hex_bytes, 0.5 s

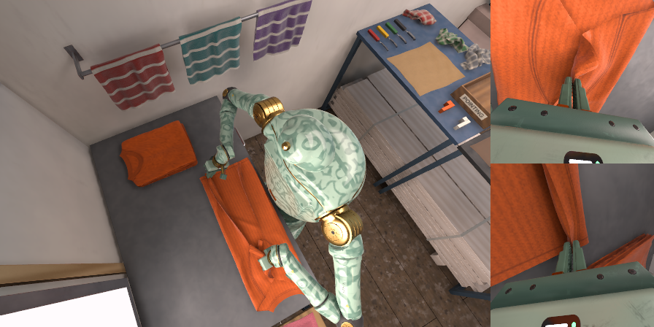R -171 1180 403, -44 87 -23, -78 -50 -39, 5. L 106 1157 0, -16 98 -9, -87 -18 -45, 5. Base. Camera 1996, 1 93 37, 100 -1 0

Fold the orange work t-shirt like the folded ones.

8027AA847792804801F1380275C9087DA7F87FCEFF800800800
